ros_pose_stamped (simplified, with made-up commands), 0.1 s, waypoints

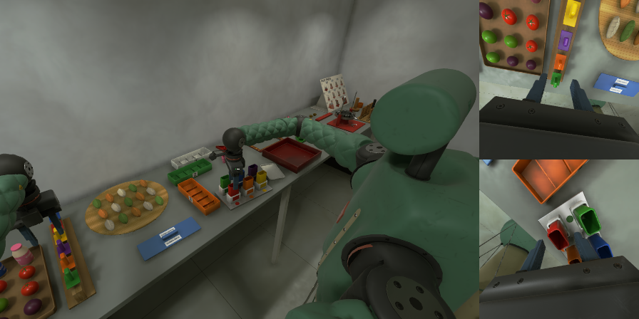R 578 -191 912, 0 0 -100, 68 -73 0, 60. L 869 353 1002, 0 0 -100, -37 -93 0, 46. Base. Camera 227 491 1515, 36 -76 -54, -90 -44 2
right_pose: {position: {x: 0.5783, y: -0.1907, z: 0.9116}, orientation: {x: -0.930, y: -0.366, z: -0.001, w: 0.001}}
right_gripper: {position: 0.0597}
left_pose: {position: {x: 0.8694, y: 0.3527, z: 1.0022}, orientation: {x: -0.982, y: 0.190, z: 0.000, w: 0.000}}
left_gripper: {position: 0.0463}
base: {forward: 0.0000, left: 0.0000, turn_left: 0.000}

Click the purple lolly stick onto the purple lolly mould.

right_pose: {position: {x: 0.5785, y: -0.1910, z: 0.9133}, orientation: {x: -0.930, y: -0.366, z: 0.000, w: -0.001}}
left_pose: {position: {x: 0.8700, y: 0.3527, z: 1.0016}, orientation: {x: -0.982, y: 0.191, z: 0.001, w: 0.000}}
base: {forward: -0.0002, left: 0.0000, turn_left: 0.000}
